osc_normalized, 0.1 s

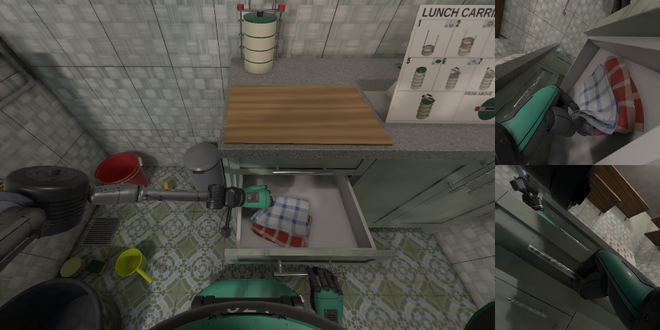R 215 -197 644, 84 0 -54, 54 -1 84, 0, tips 15 45 122, 21 51 125, 4 46 123, -12 48 123, -27 59 110. L 428 -69 673, 33 -33 -88, 7 94 -32, 0, tips 15 -39 123, 17 -55 125, 6 -45 63, -10 -43 56, -22 -42 51. Base. Head 0 45. Camera 134 0 1289, 61 0 -79, 0 -100 0

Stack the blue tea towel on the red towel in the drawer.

[0.000, 0.000, 0.000, 0.000, 0.000, 0.000, 1.00, 0.000, 0.000, 0.000, 0.000, 0.000, 0.000, 0.000, 0.000, 0.000, 0.000, 0.000, 0.000, 0.000, 0.000, 0.000, -0.027, 0.002, 0.000, 0.000, 0.015, 0.000, 1.00, 0.000, 0.000, 0.000, 0.000, 0.000, 0.000, 0.000, 0.000, 0.000, 0.000, 0.000, 0.000, 0.000, 0.000, 0.000, 0.000, 0.000, 0.000, 0.000, 0.000]
